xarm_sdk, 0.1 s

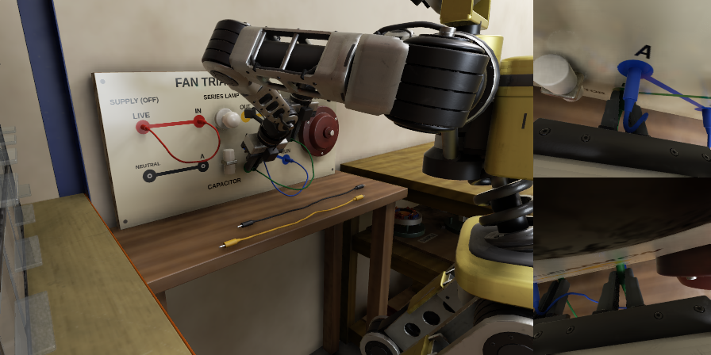R 490 -235 164, 38 -15 -91, -35 -94 1, 11. L 541 -104 99, 65 -24 -72, -34 -94 0, 11. Base. Camera -12 645 329, 54 -80 -28, -83 -55 -3
right.set_servo_cartesian([489.8, -235.2, 164.1, 179.4, -24.0, -19.9])
right.set_gripper_position(83)
left.set_servo_cartesian([541.2, -103.7, 98.9, 180.0, -43.6, -20.1])
left.set_gripper_position(83)
base.move(0.0, 0.0, 0.0)

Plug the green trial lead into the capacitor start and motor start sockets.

right.set_servo_cartesian([491.8, -235.5, 164.0, 179.7, -25.1, -20.0])
right.set_gripper_position(1)
left.set_servo_cartesian([543.3, -104.0, 97.8, 179.6, -44.2, -19.9])
left.set_gripper_position(2)
base.move(0.4, -0.1, 0.0)
